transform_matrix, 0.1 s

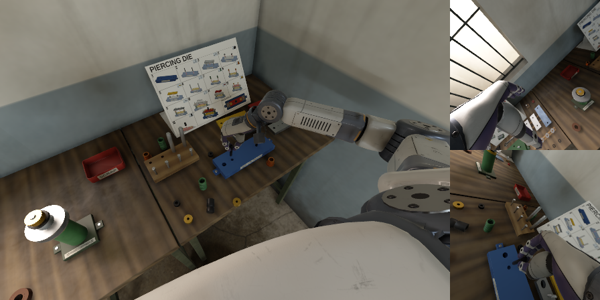R 496 -227 960, 0 1 -100, 62 79 0, 0, tips 15 38 124, 24 54 125, 6 51 125, -10 42 58, -22 41 52. L 356 514 1380, 0 0 -100, -100 0 0, 96, tips 15 12 123, 21 -106 124, 4 -106 125, -13 -107 122, -28 -104 102. Base. Head -24 53. Camera 116 -31 1512, 55 -24 -80, -41 -91 0
right matrix: -0.787 0.618 -0.002 0.496 0.617 0.787 0.007 -0.227 0.005 0.004 -1.000 0.960; gripper: 0.000; thumb: 0.015 0.038 0.124; index: 0.024 0.054 0.125; middle: 0.006 0.051 0.125; ring: -0.010 0.042 0.058; little: -0.022 0.041 0.052
left matrix: 0.000 -1.000 0.002 0.356 -1.000 0.000 -0.001 0.514 0.001 -0.002 -1.000 1.380; gripper: 0.096; thumb: 0.015 0.012 0.123; index: 0.021 -0.106 0.124; middle: 0.004 -0.106 0.125; ring: -0.013 -0.107 0.122; little: -0.028 -0.104 0.102
base: 0.000 0.000 0.000
head: -0.420 0.929

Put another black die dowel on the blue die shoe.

right matrix: -0.772 0.635 -0.002 0.494 0.635 0.772 0.004 -0.232 0.004 0.002 -1.000 0.940; thumb: 0.016 0.044 0.122; index: 0.023 0.050 0.124; middle: 0.006 0.049 0.124; little: -0.021 0.041 0.053
left matrix: 0.000 -1.000 0.000 0.357 -1.000 0.000 0.001 0.514 -0.001 0.000 -1.000 1.380
